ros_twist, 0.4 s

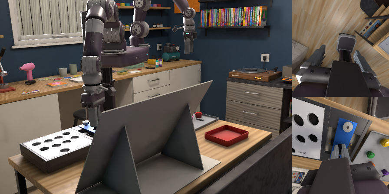R 191 -647 896, 0 -1 -100, -3 100 -1, 11. L 379 190 1087, 0 0 -100, 0 -100 0, 94. Base. Camera 737 -1547 1263, -34 91 -25, 94 34 -3

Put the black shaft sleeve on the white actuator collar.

right_twist: {linear: {x: -0.001, y: -0.002, z: -0.002}, angular: {x: 0.00, y: 0.00, z: 0.00}}
right_gripper: {position: 0.026}
left_twist: {linear: {x: 0.000, y: -0.001, z: 0.000}, angular: {x: 0.00, y: 0.00, z: 0.00}}
left_gripper: {position: 0.094}
cmd_vel: {linear: {x: 0.000, y: 0.000}, angular: {z: 0.000}}
